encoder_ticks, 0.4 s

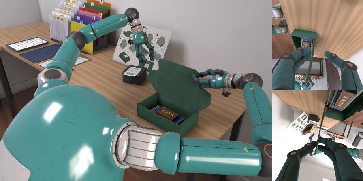R joints 85 73 -36 93 -39 55 11, 578 -107 1010, 12 95 -28, -93 1 -36, 2, tips 0 -11 147, 12 9 148, -12 7 147. L joints 119 70 -62 75 -63 91 43, 603 191 995, 4 -46 -89, 100 9 0, 36, tips 0 27 145, 12 -26 147, -12 -26 147. Torso joints 337. Base. Camera -267 -553 1487, 62 60 -51, 69 -72 0
3016,2882,1638,3112,1601,2674,2179,2,0,-11,147,12,9,148,-12,7,147,3401,2848,1345,2903,1329,3083,2539,36,0,27,145,12,-26,147,-12,-26,147,337,0,0,2048

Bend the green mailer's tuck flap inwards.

2841,2888,1770,3249,1533,2523,1868,0,0,16,131,12,-9,138,-12,-7,139,3402,2846,1344,2900,1328,3084,2538,36,0,27,146,12,-26,147,-12,-26,147,337,0,0,2048
